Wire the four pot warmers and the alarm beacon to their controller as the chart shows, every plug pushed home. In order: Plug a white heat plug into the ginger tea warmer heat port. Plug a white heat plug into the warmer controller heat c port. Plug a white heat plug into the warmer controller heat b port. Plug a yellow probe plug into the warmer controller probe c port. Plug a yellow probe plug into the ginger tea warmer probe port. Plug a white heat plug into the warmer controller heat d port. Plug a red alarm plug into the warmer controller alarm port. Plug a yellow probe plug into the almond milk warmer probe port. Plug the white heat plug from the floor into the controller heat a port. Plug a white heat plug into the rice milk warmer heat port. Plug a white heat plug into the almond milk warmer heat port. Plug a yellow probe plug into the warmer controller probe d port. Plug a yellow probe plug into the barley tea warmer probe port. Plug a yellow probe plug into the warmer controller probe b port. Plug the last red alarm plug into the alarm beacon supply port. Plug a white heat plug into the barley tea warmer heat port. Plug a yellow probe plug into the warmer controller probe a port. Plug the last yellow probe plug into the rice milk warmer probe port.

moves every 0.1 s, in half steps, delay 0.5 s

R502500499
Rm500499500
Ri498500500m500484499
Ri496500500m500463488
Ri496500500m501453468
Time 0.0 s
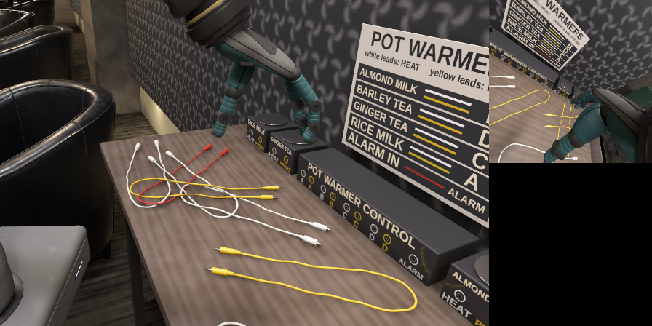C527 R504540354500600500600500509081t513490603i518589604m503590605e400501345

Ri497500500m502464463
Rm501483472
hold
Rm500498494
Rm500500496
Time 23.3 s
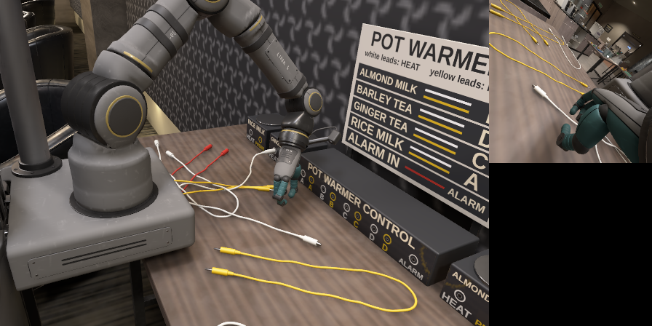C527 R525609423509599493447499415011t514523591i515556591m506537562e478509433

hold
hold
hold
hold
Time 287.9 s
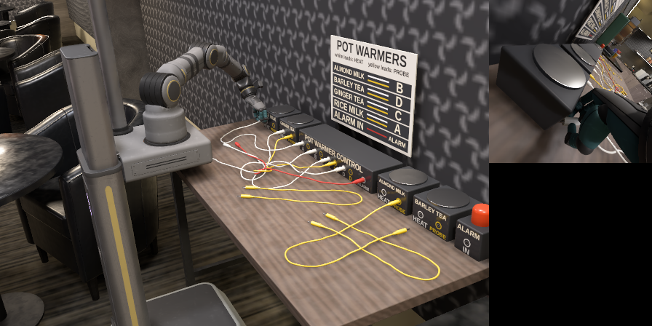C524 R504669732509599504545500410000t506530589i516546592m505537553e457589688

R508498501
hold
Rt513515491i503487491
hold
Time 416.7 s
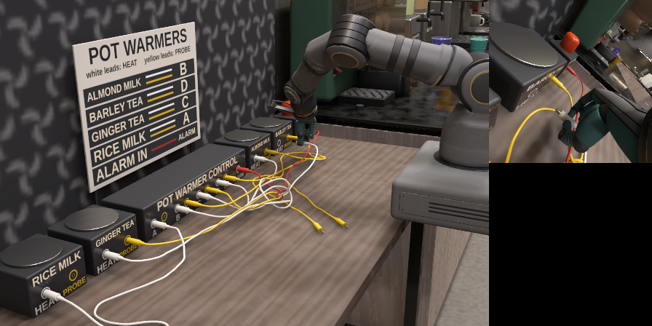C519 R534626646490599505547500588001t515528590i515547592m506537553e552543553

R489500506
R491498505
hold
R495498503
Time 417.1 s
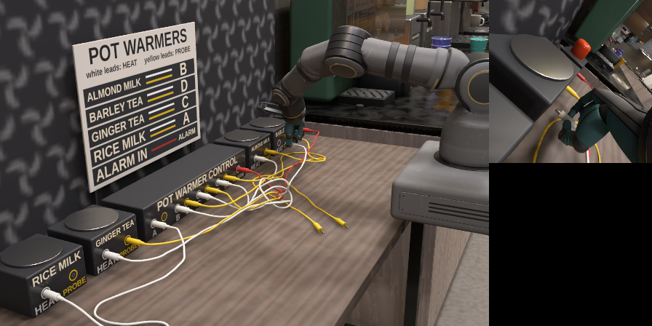C519 R528627650489599506547500588001t515528590i515547592m506537553e551548557

hold
hold
hold
R492500502
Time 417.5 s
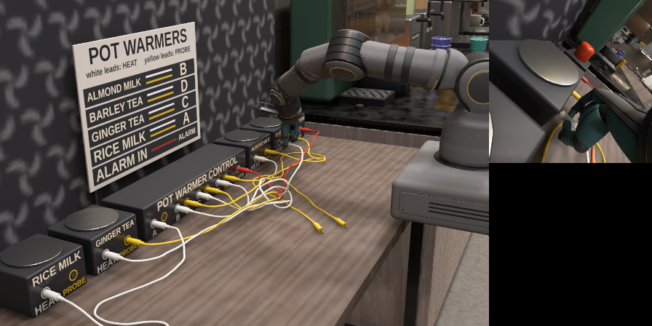C519 R527627650489599506547500588001t515528590i515547592m506537553e552549558

R488500504
R484500504
R482500505
R481500506
R480500504
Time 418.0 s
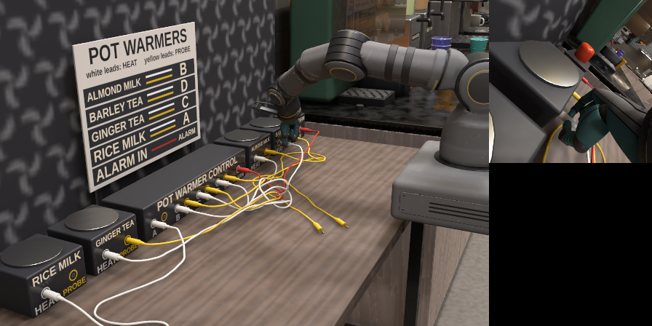C519 R527627650489599506547500588001t515529590i515547592m506537553e552549558

hold
hold
hold
R493500499
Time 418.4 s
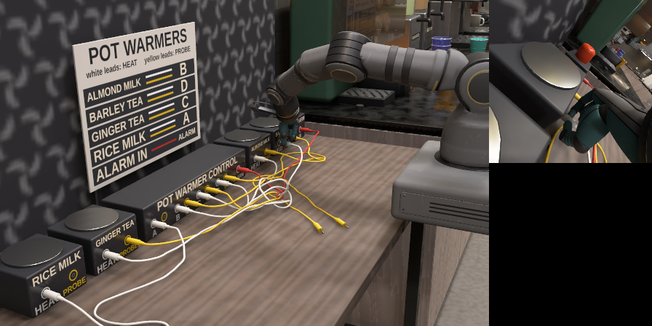C519 R525627651489599506547500588001t513529590i515547592m506537553e552550559

R496500497t503512494i503487492
Rt501504498i501495497
Rt499500500i500501500
Rt499499500i500501500
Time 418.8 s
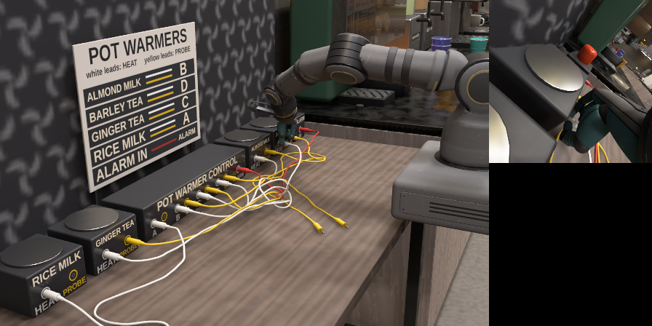C519 R524627651489599506547500588001t513529590i515547592m506537553e552551559

Rt500498500i500501500
Rt500497500i500501499
R499500498t500494501i499505499m500500501
Rt500496500i499506498m500499505
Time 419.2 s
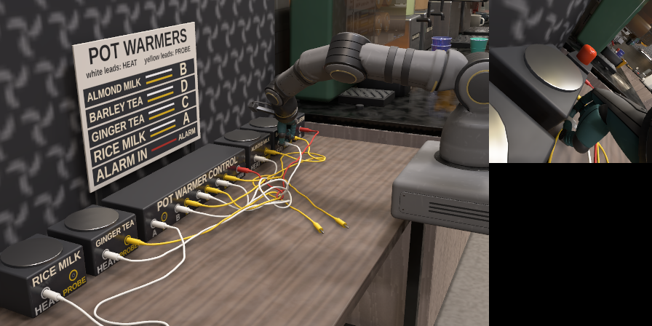C519 R524627651489599506547500588002t513528590i515549593m506537553e552550559

Rt501499500m500500505
Ri500502500m500500505
R503498501i500499500m499500505
R503486501
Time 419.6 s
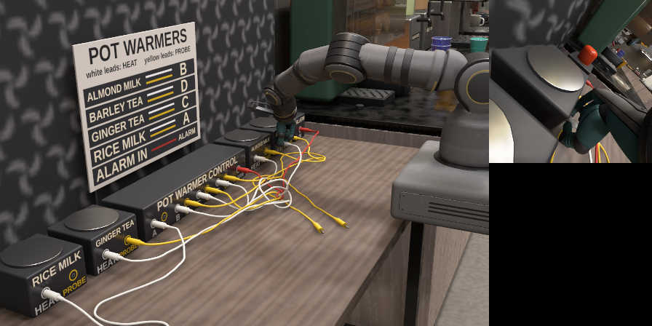C519 R524627651489599506547500589008t513524590i515553592m506537553e552550559

R505470497t500498500i500501500m500500503
R511454494i500501500
R516450491500498500500m500500501
R523458488500488500500
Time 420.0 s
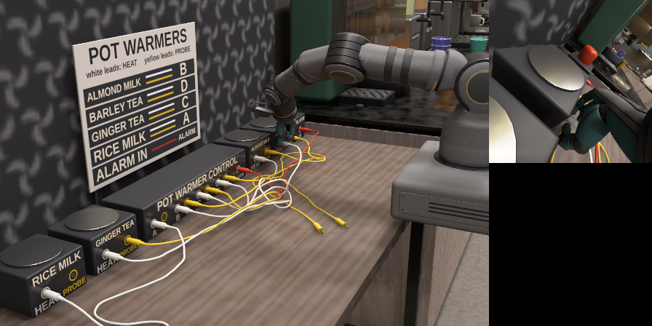C519 R524627651489599506547500589009t514524590i514556591m505537560e552550559

R531472486499474498500
R547480477497456499500
R562482471497444499500
R574484465500436500500
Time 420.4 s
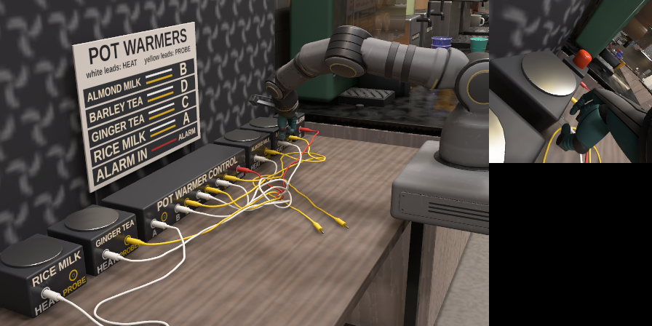C519 R526620650489599506546500589011t514523590i514556591m505537562e552545557

R575488462500434500500
R570492462499436498500
R565492465499440498500
R560492468500444500500
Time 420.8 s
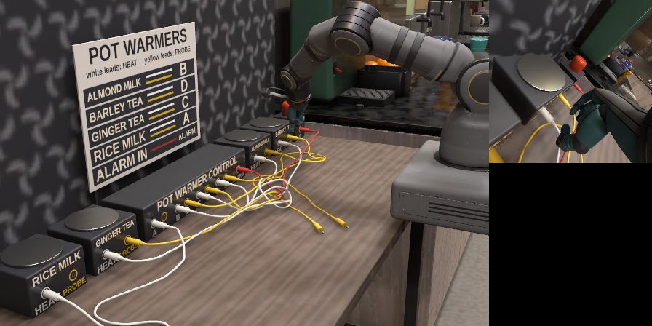C519 R533615646488599502524501597011t514522590i514556591m505537562e557529555

R555492472498448501500
R552494474498450501500
R550496475498452501500
R550500475498452501500
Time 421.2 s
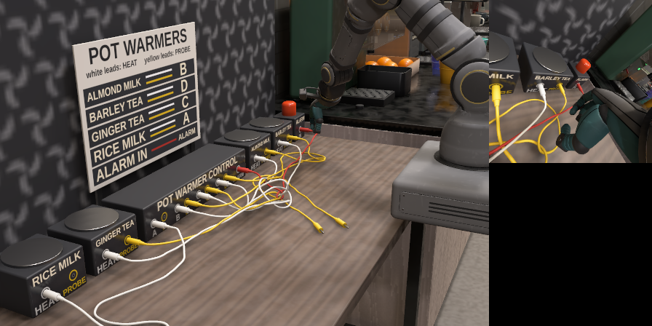C519 R547614639489599498483500599012t514522590i514556591m505537562e579510565

R552502474498452501500
R555504472497448499500
R562502471498442501500e689576518
R566502471498438501500
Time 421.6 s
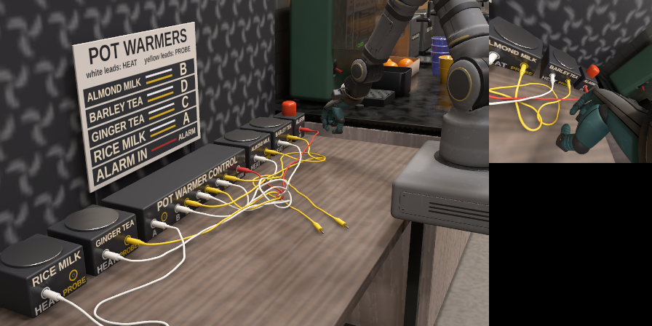C519 R558613632491599495449500586012t514522590i514556591m505537562e604506574

R570500474499436503500
R567504473499434503500
R566510471498434501500
R561516469498434501500
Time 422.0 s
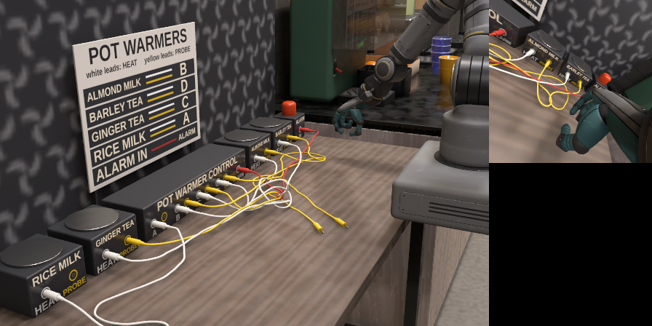C519 R567614627494599492425501567012t514522590i514556591m505537562e632512578

R559520470497432499500
R549524473496434500500
R542528477496438500500
R526528486497452499500
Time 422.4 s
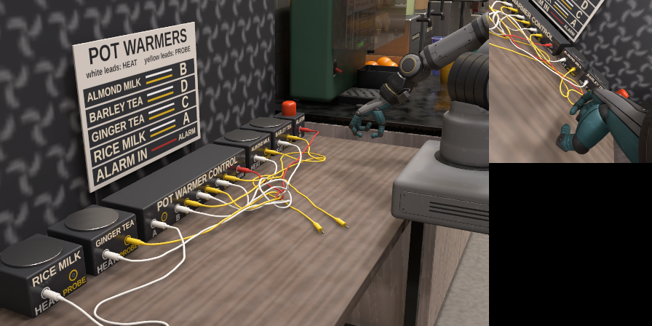C519 R581615621498600491403500525012t514522590i514556591m505537562e660533575

R514524492497466499500
R505514497497482499500
hold
hold
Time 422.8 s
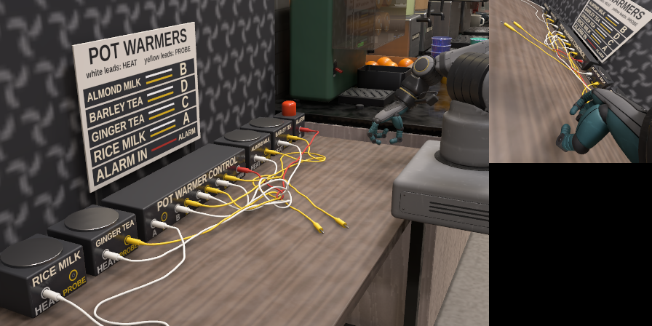C519 R589618616501600491401500489012t514522590i514556591m505537562e666546574

hold
B500502500
B501508500
B503517500
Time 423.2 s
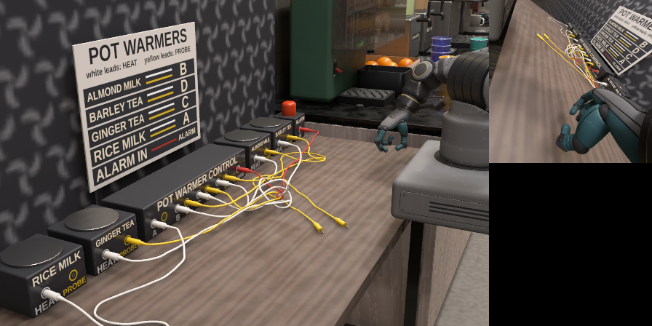C519 R591621615502600490404500473012t514522590i514556591m505537562e665549576

B504527500
B505536500
B507544500
B508552500
B509558500
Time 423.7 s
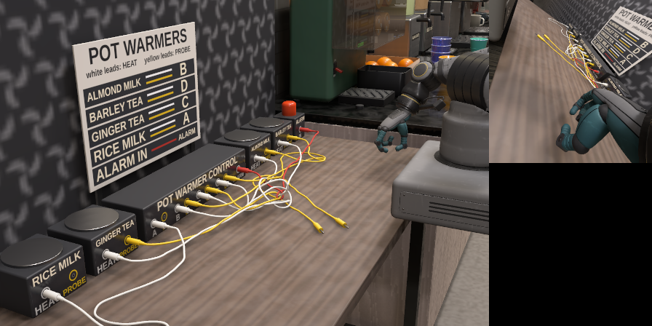C519 R590621614502599490404500473012t514522590i514556591m505537562e663549573

B509562499
B510566499
B510568500
B510569500
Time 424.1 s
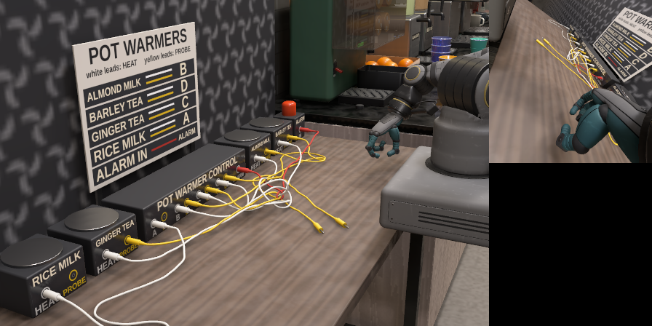C519 R578621598502599490404500473012t514522590i514556591m505537562e652549559

B510568500
B510565500
B509562500
B509557499
